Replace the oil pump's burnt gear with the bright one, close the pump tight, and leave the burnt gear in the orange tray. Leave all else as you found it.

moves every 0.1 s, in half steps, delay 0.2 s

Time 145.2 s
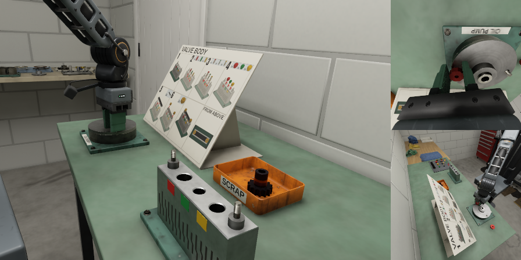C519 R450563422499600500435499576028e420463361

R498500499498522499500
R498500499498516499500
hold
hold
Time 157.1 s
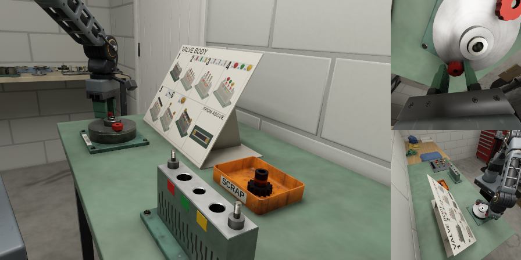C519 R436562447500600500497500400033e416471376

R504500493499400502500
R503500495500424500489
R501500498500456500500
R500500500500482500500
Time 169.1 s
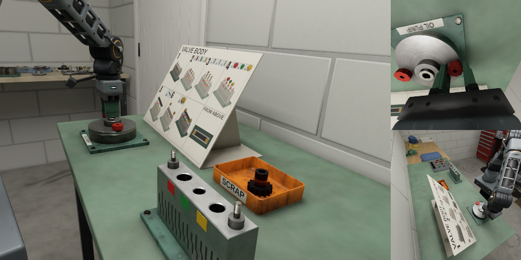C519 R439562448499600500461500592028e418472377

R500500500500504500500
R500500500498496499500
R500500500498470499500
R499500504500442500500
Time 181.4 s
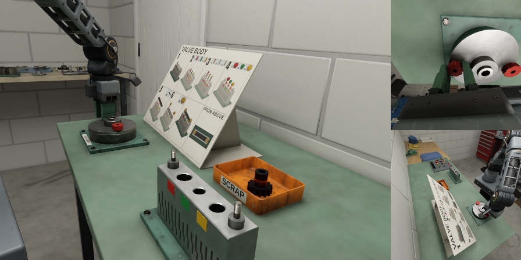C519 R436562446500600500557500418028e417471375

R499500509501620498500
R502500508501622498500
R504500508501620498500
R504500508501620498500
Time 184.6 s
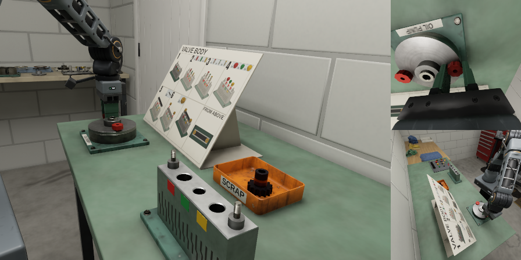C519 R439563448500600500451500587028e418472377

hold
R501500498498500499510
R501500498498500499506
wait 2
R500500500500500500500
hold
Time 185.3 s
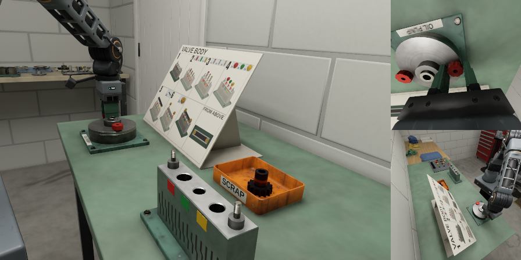C519 R439563448500600500451500587037e418473377

R499498502500480500500
R498500503500444500500
R498500503500438500484
R499500502500464500500
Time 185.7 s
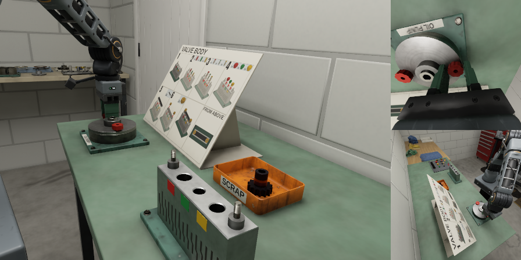C519 R439563448500600500442500581034e418473377

hold
R500500500500498500500
hold
hold
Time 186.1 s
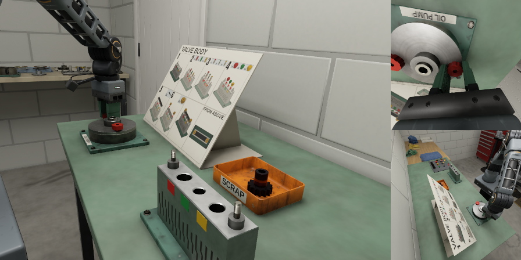C519 R439563448500600500424500565028e418473377

R501500498500512500500
R501500498500526500500
R502500497500534500500
R500500500500500500500
hold
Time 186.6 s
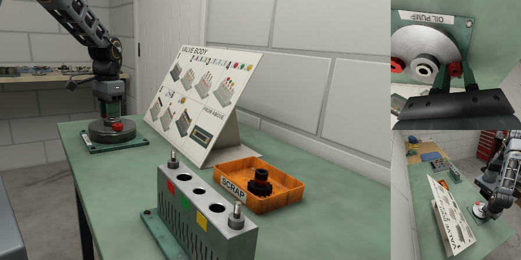C519 R439563448500600500432500574028e418473377

hold
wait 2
R500500500500500500500
R501500498500508500500
R501500498500516500500
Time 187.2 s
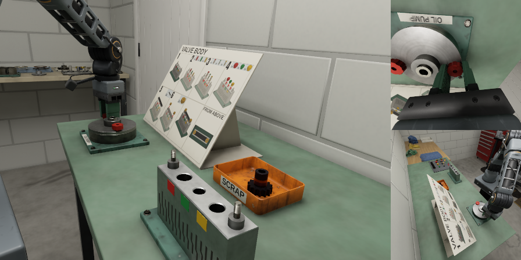C519 R439563448500600500430500572028e418473377

R501500498500522500500
R501500498500524500500
R501500498500516500500
hold
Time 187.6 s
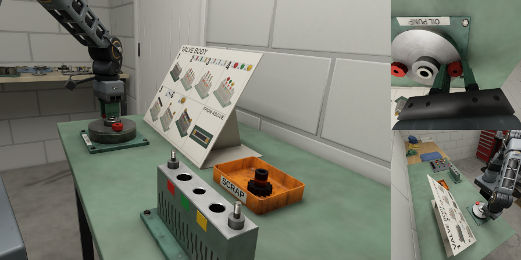C519 R439563448500600500438500579028e418473377

hold
hold
hold
R501500498500512500500
R501500498500520500500
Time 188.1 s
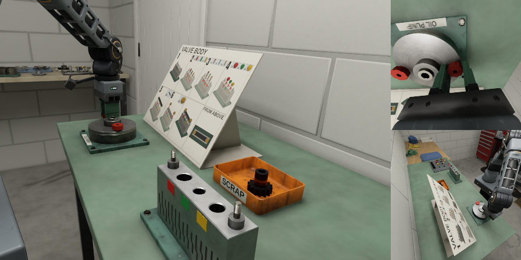C519 R439563448500600500442500581028e418472377

R503500499500516500500
hold
hold
R501500498499516497500
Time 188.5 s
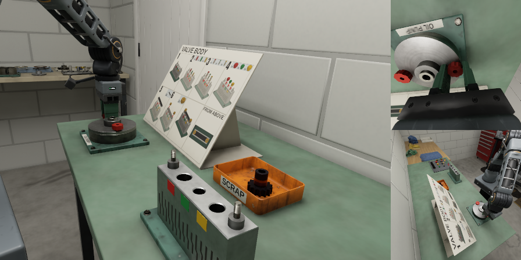C519 R439563448499600500449500586028e418472377

R502500497499530497500
R502500497500536500500
R502500497500532500500
R502500497500522500500
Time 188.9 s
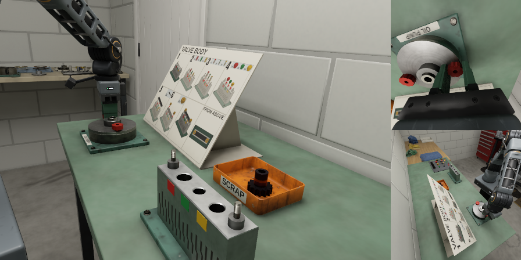C519 R439563448500600500465500594028e418472377

hold
hold
R501500498500502500510
R501500498500502500506
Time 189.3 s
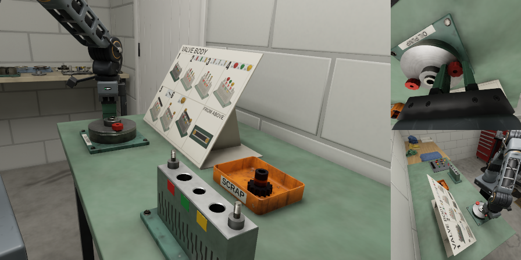C519 R439563448500600500473500596028e418472376

hold
hold
R500496500
R502480497
R499458497500500500540
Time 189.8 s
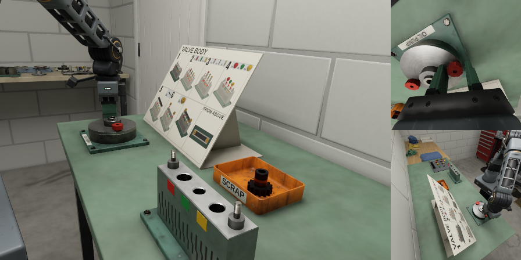C519 R439563447500600500473500596034e418472376

R497440491504492498540
R494428479512480496540
R489422462521464490540
R485418450526452486540
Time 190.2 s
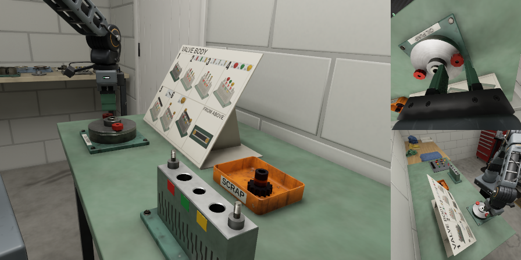C519 R439551445501600504467496594046e416467369

R481416442528448483539
R483418443530448479500
R485426447526452479500
R488436456520460480500
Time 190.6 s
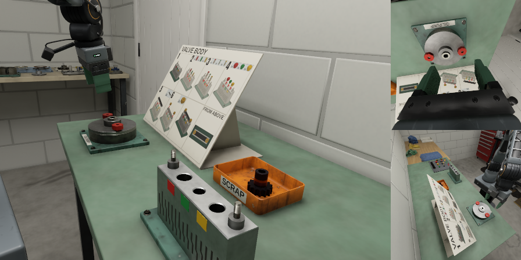C519 R435533434508596528434484574082e409456344

R491454470513472484500
R494470479509484489500
R497486491504492493500
R499496497
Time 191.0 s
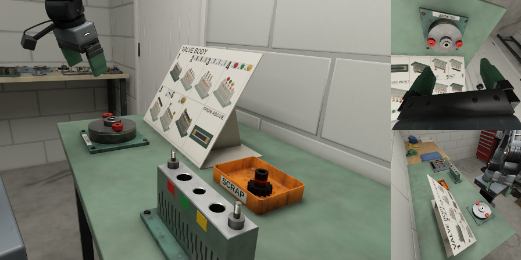C519 R433523426512590541418486555094e404454328

hold
hold
hold
hold
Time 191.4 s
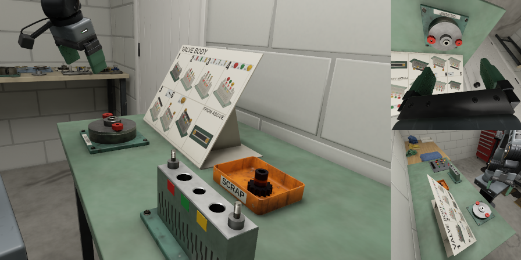C519 R433522426513590542417487554094e404454327

hold
hold
hold
hold
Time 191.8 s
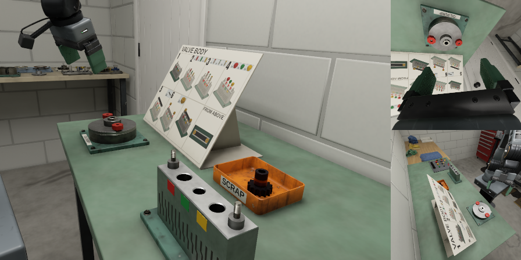C519 R433522426513590542417487554094e404454327

hold
hold
hold
hold
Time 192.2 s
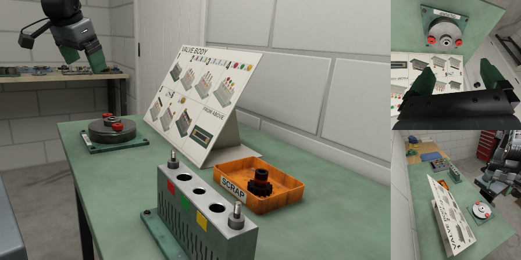C519 R433522426513590542417487554094e404454327

done
